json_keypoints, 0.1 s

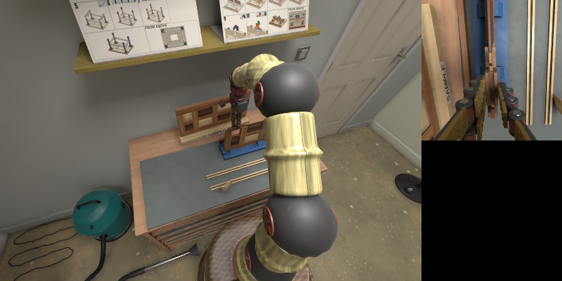R 600 -202 259, 0 -8 -100, -100 4 0, 17. Camera 47 162 947, 57 -22 -79, -36 -93 0
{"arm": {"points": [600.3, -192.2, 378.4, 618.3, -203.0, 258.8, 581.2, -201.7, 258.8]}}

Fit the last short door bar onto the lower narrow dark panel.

{"arm": {"points": [600.0, -191.6, 371.7, 614.0, -201.9, 252.0, 584.8, -200.9, 252.1]}}
